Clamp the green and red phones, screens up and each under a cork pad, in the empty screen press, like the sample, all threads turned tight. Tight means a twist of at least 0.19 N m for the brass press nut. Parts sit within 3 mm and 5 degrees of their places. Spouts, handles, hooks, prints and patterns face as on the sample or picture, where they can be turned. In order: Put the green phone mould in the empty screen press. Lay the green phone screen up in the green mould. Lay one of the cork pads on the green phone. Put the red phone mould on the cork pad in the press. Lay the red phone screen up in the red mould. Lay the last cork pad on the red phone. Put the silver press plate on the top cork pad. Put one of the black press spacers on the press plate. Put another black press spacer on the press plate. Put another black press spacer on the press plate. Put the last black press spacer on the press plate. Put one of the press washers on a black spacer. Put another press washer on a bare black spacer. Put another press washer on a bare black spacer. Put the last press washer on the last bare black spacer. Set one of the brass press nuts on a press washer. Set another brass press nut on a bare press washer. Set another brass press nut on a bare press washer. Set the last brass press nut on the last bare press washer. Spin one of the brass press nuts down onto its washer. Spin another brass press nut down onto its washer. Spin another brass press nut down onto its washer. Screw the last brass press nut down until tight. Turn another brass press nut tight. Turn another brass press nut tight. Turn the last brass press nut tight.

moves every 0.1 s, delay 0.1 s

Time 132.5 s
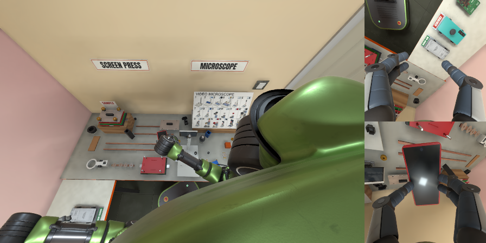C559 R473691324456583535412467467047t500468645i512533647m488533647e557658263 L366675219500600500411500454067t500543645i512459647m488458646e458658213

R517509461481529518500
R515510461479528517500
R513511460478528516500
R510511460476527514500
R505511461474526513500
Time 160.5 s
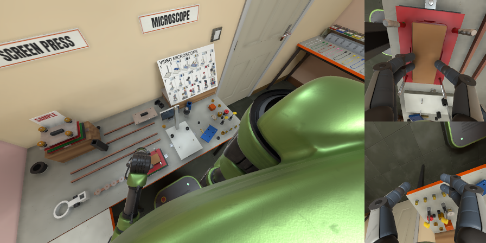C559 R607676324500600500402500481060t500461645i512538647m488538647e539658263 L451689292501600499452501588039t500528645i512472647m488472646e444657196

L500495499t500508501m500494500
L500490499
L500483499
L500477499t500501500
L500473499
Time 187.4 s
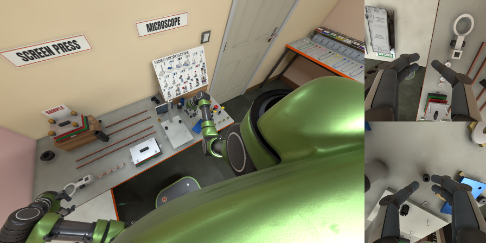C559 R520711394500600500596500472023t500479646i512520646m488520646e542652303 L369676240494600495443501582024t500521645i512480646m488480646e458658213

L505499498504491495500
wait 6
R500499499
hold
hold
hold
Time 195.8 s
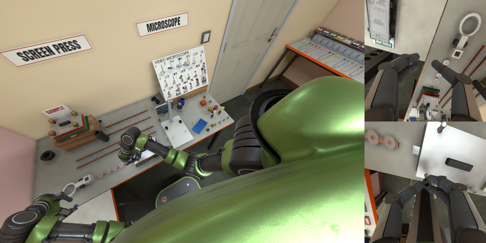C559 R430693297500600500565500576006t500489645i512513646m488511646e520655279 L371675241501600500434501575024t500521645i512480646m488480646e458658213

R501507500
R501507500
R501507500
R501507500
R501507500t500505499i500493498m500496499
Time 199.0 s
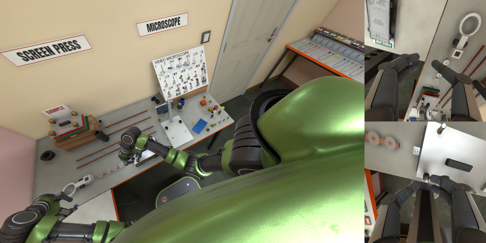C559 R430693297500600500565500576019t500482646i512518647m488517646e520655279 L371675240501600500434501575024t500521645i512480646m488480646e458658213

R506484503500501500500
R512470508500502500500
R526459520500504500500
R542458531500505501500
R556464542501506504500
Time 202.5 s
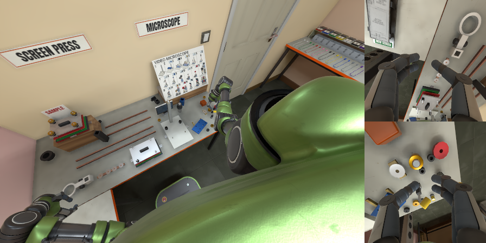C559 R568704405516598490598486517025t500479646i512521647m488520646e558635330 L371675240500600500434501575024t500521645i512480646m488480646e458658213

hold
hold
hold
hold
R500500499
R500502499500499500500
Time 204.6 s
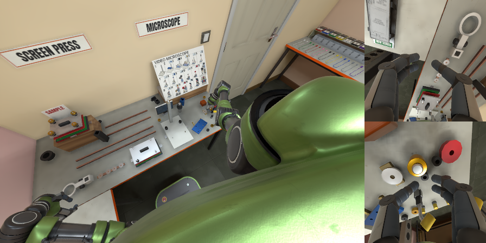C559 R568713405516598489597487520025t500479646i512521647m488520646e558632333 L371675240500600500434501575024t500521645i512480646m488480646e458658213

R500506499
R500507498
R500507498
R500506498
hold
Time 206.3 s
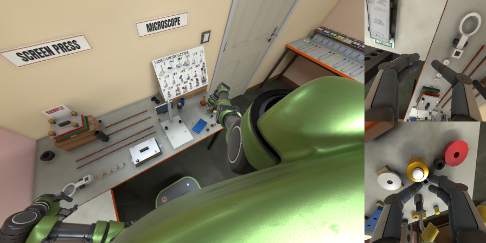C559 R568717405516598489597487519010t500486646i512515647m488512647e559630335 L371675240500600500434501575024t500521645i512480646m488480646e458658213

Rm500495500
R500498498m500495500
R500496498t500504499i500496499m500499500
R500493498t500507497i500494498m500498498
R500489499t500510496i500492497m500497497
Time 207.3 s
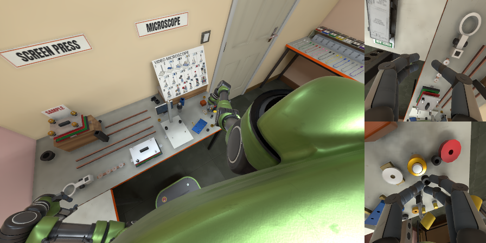C559 R568711405516598489597487519003t500489645i512516647m488503644e558633332 L371675240500600500434501575024t500521645i512480646m488480646e458658213

hold
hold
hold
R500488498
R499476498502500499500
R499464498510499498500
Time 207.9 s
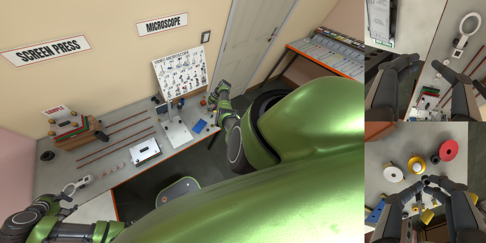C559 R568709405516598489597487519003t500489645i512516647m488502644e558634331 L371675240500600500434501575024t500521645i512480646m488480646e458658213

R498458497518498497500
R494452493526496496500
R489446489532495495500
R478442484532495495500
R465440479527494497500
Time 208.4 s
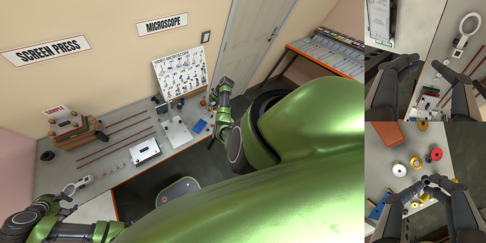C559 R566693404520596517596477517003t500489645i512516647m488502644e553648311 L371675240500600500434501575024t500521645i512480646m488480646e458658213

R451445474519494500500
R440456469512494503500
R432471466506494505500
R427484464502494506500
R426494463499494506500
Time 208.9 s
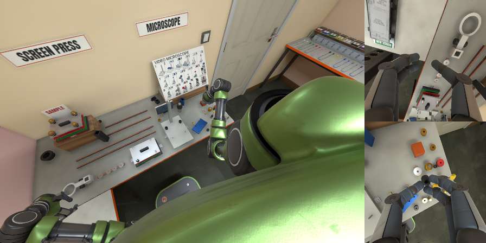C559 R546675394517590539595474519003t500489645i512516647m488502644e546655296 L371675240500600500434501575024t500521645i512480646m488480646e458658213

R426502462496493506500
R427507460494493505500
R429509456492493505500
R433510452490494504500
R436510447490494503500
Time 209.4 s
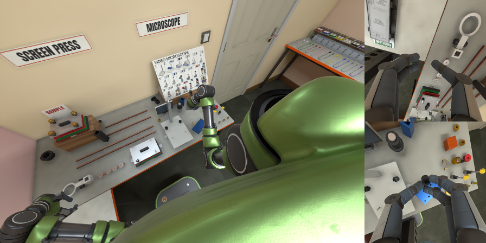C559 R517676379507593535594482529003t500489645i512516647m488502644e541657287 L371675240500600500434501575024t500521645i512480646m488480646e458658213

R439510443489494502500
R442510440489494501500
R445509438488495499500
R447509436488495498500
R448509434488495497500
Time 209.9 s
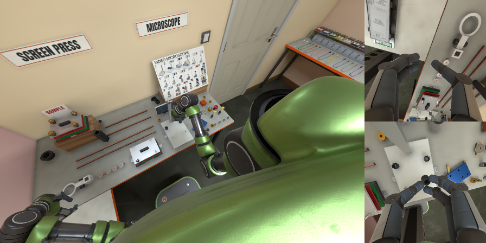C559 R493680357505598521592487538003t500489645i512516647m488502644e539658279 L371675240500600500434501575024t500521645i512480646m488480646e458658213

R449509433488495496500
R450509433488496494500
R451509433488496492500
R452510433489497491500
R453510435491497491500
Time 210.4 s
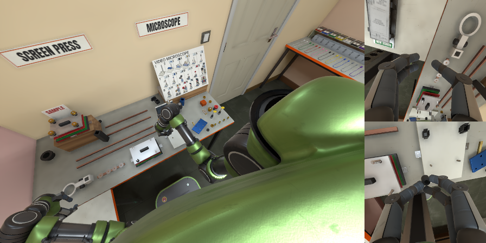C559 R473684331512599506588487545003t500489645i512516647m488502644e537658277 L371675241500600500434501575024t500521645i512480646m488480646e458658213

R459512442493498493500
R467515453496498496500
R478514468
R488509482
hold
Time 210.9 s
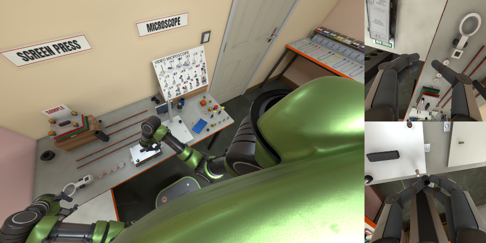C559 R459689312520598500586483548003t500489645i512516647m488502644e533658276 L371675241501600500434501575024t500521645i512480646m488480646e458658213

hold
hold
R501500500
Rt500505498i500488495
hold
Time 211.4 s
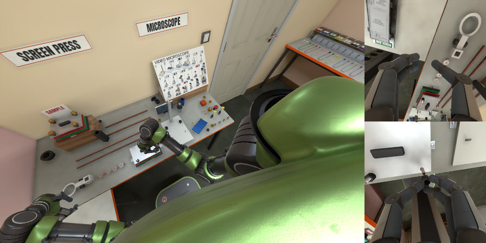C559 R458690310519598500586483549003t500489645i512515647m488502644e533658276 L371675241501600500434501575024t500521645i512480646m488480646e458658213

hold
R502500500
hold
hold
hold
R501500500
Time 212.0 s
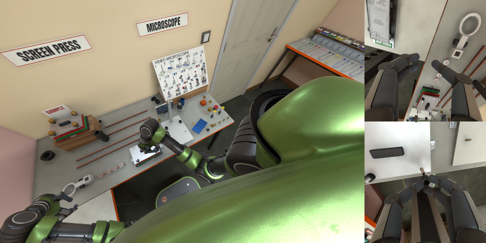C559 R459690311519598500586483549003t500488645i512515647m488502644e533658276 L371675241501600500434501575024t500521645i512480646m488480646e458658213

R500501501
R500503502499500501500
R500504503498500501500
R500505503
R500506502498500501500
R500507501
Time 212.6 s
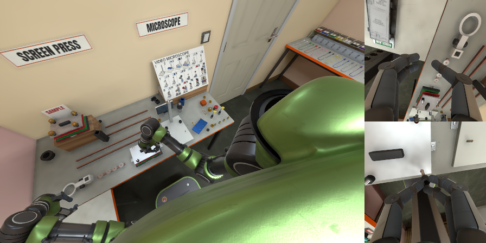C559 R458692312518598498586485549003t500488645i512515647m488502644e533658276 L371675241501600500434501575024t500521645i512480646m488480646e458658213

R500507500
R501507500
R501507500
R501507500
R501507499
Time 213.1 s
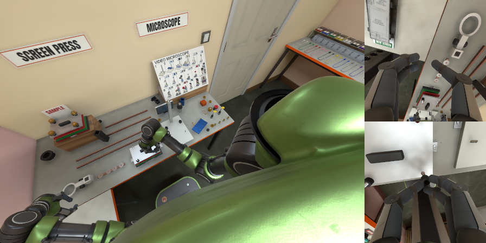C559 R458694312518598497586486549003t500488645i512515647m488502644e533658276 L371675241501600500434501575024t500521645i512480646m488480646e458658213

R501507499
R501507499
R501507500
R501507500
R501507500
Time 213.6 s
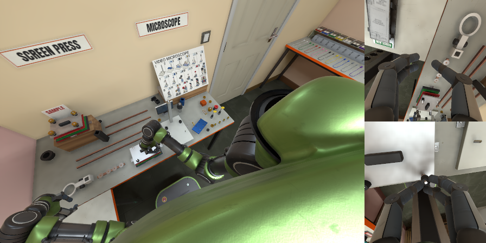C559 R458697312518598497586486549003t500488645i512515647m488502644e534658276 L371675241501600500434501575024t500521645i512480646m488480646e458658213

R501507499
R501508499
R501508499
R501507500
hold
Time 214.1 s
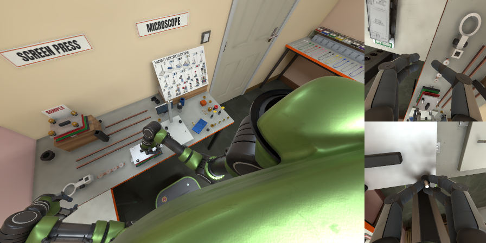C559 R458701312518598497586486549003t500488645i512515647m488502644e534658276 L371675241501600500434501575024t500521645i512480646m488480646e458658213

R501502500
hold
hold
Rt500503499i500495498
R501499499t500499500i500500501
Rt500498500i500501500m500502500
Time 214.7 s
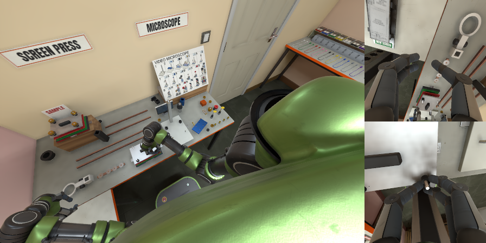C559 R458701312518598497586486549003t500488645i512515647m488502644e534658276 L371675241501600500434501575024t500521645i512480646m488480646e458658213

R501498499t500497500i500503500m500503500
R501496500t500497500i500504499m500505500
R501492500t500496500
R501487500i500502500m500509501
R501482499i500499500m500509502
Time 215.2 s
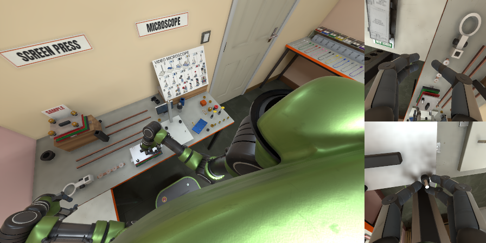C559 R458699312518598497586486549014t500483645i512519646m488508644e534658276 L371675241501600500434501575024t500521645i512480646m488480646e458658213

R501479499m500508502
R501479499i500498500m500505502
R501484500m500503501
hold
hold
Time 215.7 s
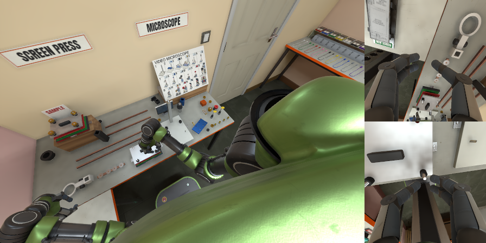C559 R458693312518598497586486549018t500482645i512518646m488516646e533658276 L371675241501600500434501575024t500521645i512480646m488480646e458658213

Rm500501500
hold
hold
R502494499501500506500t500496500i500503500m500504500
R502488499502500511500
R503485499503500515500t500497500m500503500
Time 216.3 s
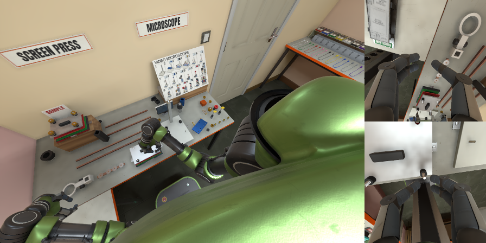C559 R458691312514599498587489549023t500479645i512519646m488519646e535658275 L371675240501600500434501575024t500521645i512480646m488480646e458658213

R503485499503500515500
R502489499502500511500
hold
hold
hold
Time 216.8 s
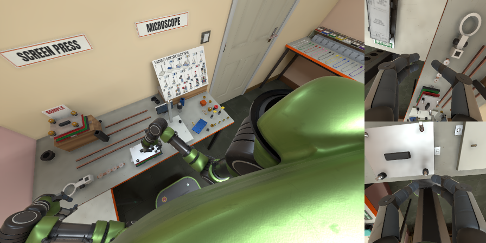C559 R458687312500600500587500549025t500478645i512520646m488520646e540659273 L371675241501600500434501575024t500521645i512480646m488480646e458658213

hold
hold
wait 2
B502499497
B506496487
B513491472
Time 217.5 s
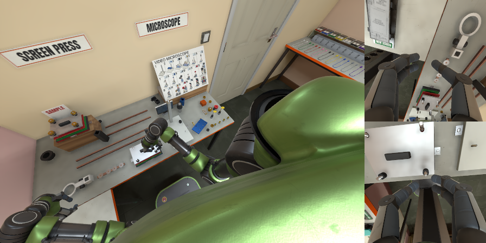C559 R458687312500600500587500549025t500478645i512520646m488520646e540659273 L371675241501600500434500575024t500521645i512480646m488480646e458658215

B519486456
L502499504500500501500 B525481444
B530478434
B533476428
B533475424
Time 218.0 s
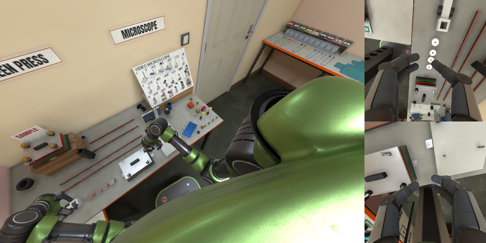C559 R458687312500600500587500549025t500478645i512520646m488520646e542659274 L371675241500600500434500575024t500521645i512480646m488480646e459658217

B533475424
B531476427
B529478434
B525481444
L501499498 B520486457
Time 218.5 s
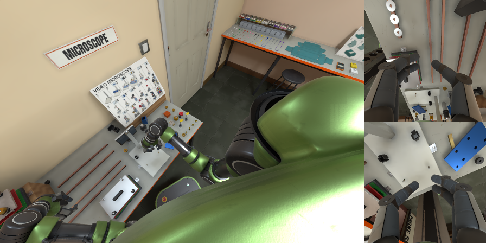C559 R458687311500600500587500549025t500478645i512520646m488520646e540659272 L371675240500600500434500575024t500521645i512480646m488480646e459658213

B513491471
B506496486
hold
hold
hold
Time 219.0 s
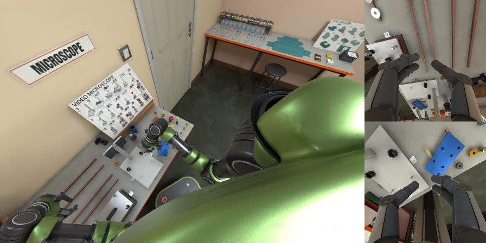C559 R458687311500600500587500549025t500478645i512520646m488520646e540659272 L371675240500600500434500575024t500521645i512480646m488480646e459658213

hold
hold
hold
hold
hold
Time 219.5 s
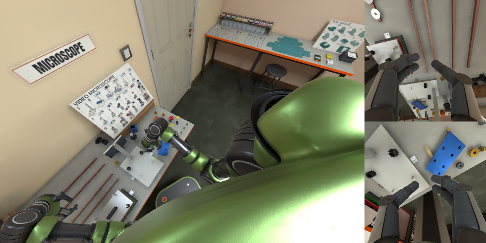C559 R458687312500600500587500549025t500478645i512520646m488520646e540659272 L371675240500600500434500575024t500521645i512480646m488480646e458658213

R499501515500505500500
R497504534500511500500
R495507557500520500500
R495509572500529500500
R498511582500537500500
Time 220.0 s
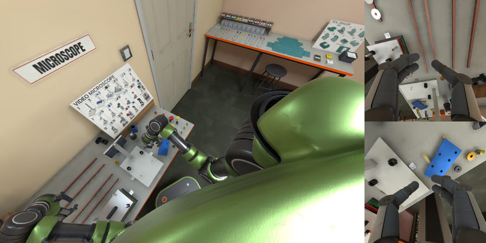C559 R457689323500600500593500537025t500478645i512520646m488520646e535658277 L371675241500600500434500575024t500521645i512480646m488480646e458658214

R502511586501543500500
R508512587501547500500
R515513586501549500500
R524514584501548500500
R533516580502546500500
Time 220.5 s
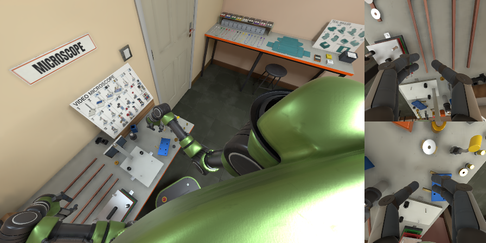C559 R459694356500600499598499480025t500478645i512520646m488520646e529655289 L371675240500600500434500575024t500521645i512480646m488480646e459658213

R543519572502542500500
R547523561502536500500
R540528543502526500500
R528531526501517500500
R515525512501509500500
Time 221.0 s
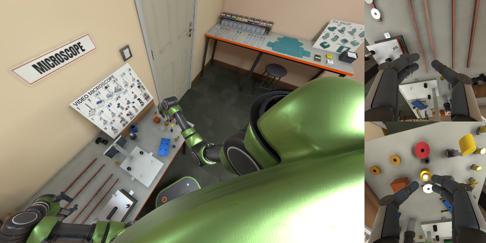C559 R472701379500600499578500437025t500478645i512520646m488520646e530654294 L371675240500600500434500575024t500521645i512480646m488480646e459658213

hold
hold
hold
hold
hold
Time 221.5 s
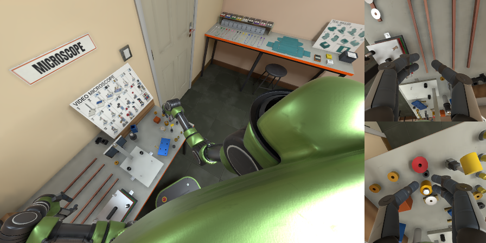C559 R476708383500600500573500431025t500478645i512520646m488520646e530654295 L371675240500600500434500575024t500521645i512480646m488480646e459658213

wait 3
R500499499
hold
hold
R501500499500500499500
R500502499500500498500
R500504499500500496500
R500505499500500496500
R500505499500500496500
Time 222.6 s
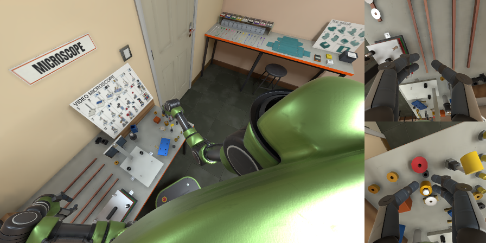C559 R476708382502600500573498431025t500478645i512520646m488520646e529654295 L371675240500600500434500575024t500521645i512480646m488480646e459658213

R500506499
R500507499
R501507500
R501507500
R501507500
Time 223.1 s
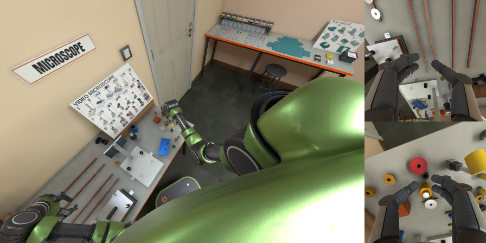C559 R476711382505600500573496431025t500478645i512520646m488520646e529654296 L371675240500600500434500575024t500521645i512480646m488480646e459658213

R501507499
R501506499
R500506499
R500507499
R500507499
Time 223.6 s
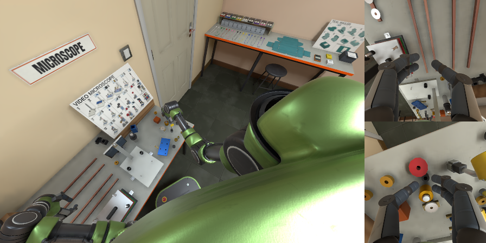C559 R476714382505600500573496431025t500478645i512520646m488520646e529654296 L371675240500600500434500575024t500521645i512480646m488480646e459658213

R501507499
R501507500
R501507500
R501506500
hold
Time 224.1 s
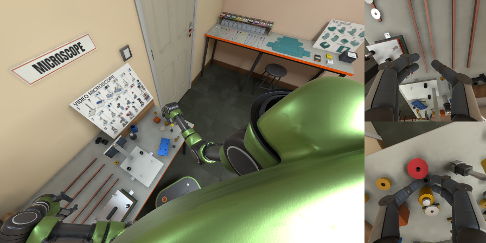C559 R476717382505600500573496431025t500478645i512520646m488520646e529653296 L371675240500600500434500575024t500521645i512480646m488480646e459658213

hold
hold
Rt500499500i500497501
Rt500503501
hold
Ri500497501
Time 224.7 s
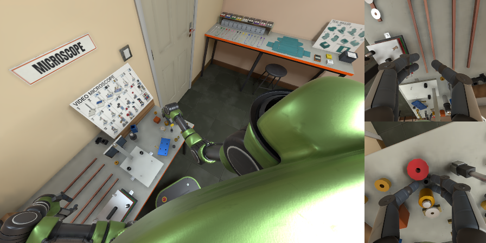C559 R476718383505600500573496431022t500480646i512518647m488520646e529653296 L371675240500600500434500575024t500521645i512480646m488480646e459658213

Ri500497500
Ri500497500
Ri500496499
Ri500496499
Ri500496499
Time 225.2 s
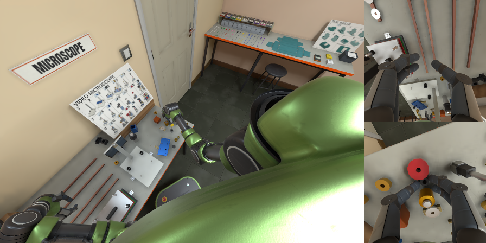C559 R476718383505600500573496431019t500481646i512514647m488520646e529653296 L371675240500600500434500575024t500521645i512480646m488480646e459658213

Ri500496500
Ri500496500
hold
Ri500495499
Ri500495498
Ri500494498
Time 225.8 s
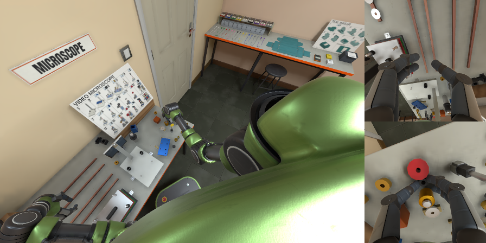C559 R476718383505600500573496431018t500481646i512510647m488520646e529653296 L371675240500600500434500575024t500521645i512480646m488480646e459658213

R501499499i500493497
R501497499
R500493499
R500489499
R500484500
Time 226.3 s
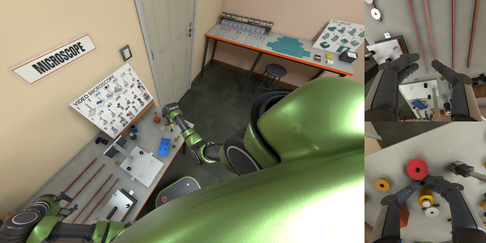C559 R476717382505600500573496431017t500480647i512508647m488520646e529653296 L371675240500600500434500575024t500521645i512480646m488480646e459658213

R501482499
R501485500
R501490499i500496499
hold
hold
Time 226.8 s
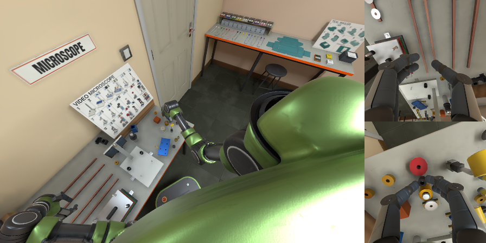C559 R476711382505600500573496431018t500479647i512508647m488520646e529654296 L371675240500600500434500575024t500521645i512480646m488480646e459658213

hold
hold
Rt500509497i500495498
hold
hold
Rt500506498i500493497
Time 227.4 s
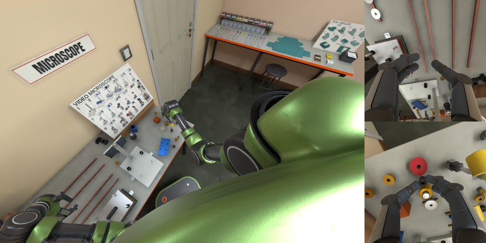C559 R476711382505600500573496431016t500482646i512509647m488520646e529654295 L371675240500600500434500575024t500521645i512480646m488480646e459658213

Rt500505499i500492496
Ri500491496
hold
hold
hold
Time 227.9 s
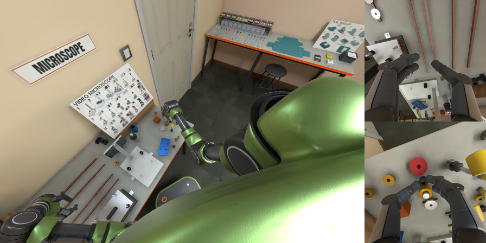C559 R476711382505600500573496431016t500482646i512509647m488520646e529654295 L371675240500600500434500575024t500521645i512480646m488480646e459658213

R501488500
R501475499500499500500
R500457495500497500500
R498445488499494500500
R494443469499490500500
R491449450499485500500
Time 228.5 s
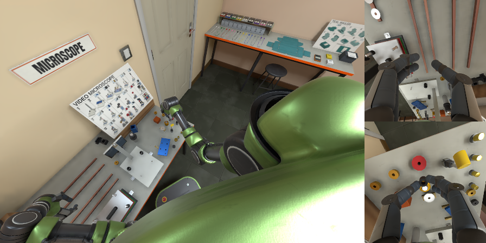C559 R475699381505600500575496434016t500482646i512509647m488520646e529654295 L371675240500600500434500575024t500521645i512480646m488480646e459658213

R488462432499481501500
R486474422498477501500
R485486417498474501500
R484493415498472501500
R482498415498470501500
